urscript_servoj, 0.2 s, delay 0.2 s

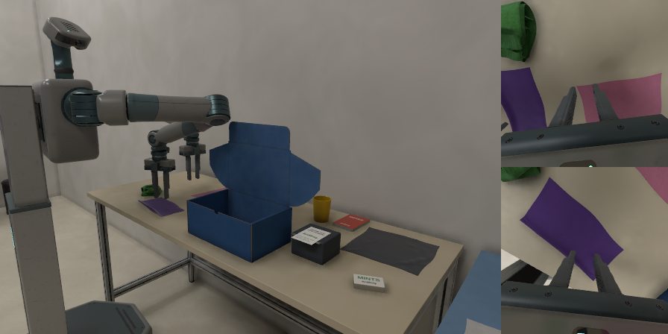R joints 90 23 -119 135 69 -70 81, 371 -88 67, -1 -1 -100, 57 -82 0, 40. L joints 87 17 -103 93 86 -76 -11, 597 27 92, -1 0 -100, 100 4 -1, 37. Torso joints 754. Base. Camera -204 -1446 528, 61 76 -23, 78 -62 0
servoj([1.5777, 0.3976, -2.0824, 2.3521, 1.2082, -1.2166, 1.4152]) # right
rq_move(176) # right
servoj([1.5139, 0.3021, -1.8040, 1.6229, 1.5097, -1.3258, -0.1957]) # left
rq_move(182) # left
set_torso([0.754])
set_base([0.000, 0.000, 0.0000])

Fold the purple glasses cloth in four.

servoj([1.5077, 0.3609, -2.0278, 2.2866, 1.1972, -1.2577, 1.7270]) # right
servoj([1.4645, 0.1811, -1.7926, 1.2906, 1.5381, -1.3071, -0.3964]) # left
set_torso([0.758])
set_base([0.000, 0.000, 0.0001])
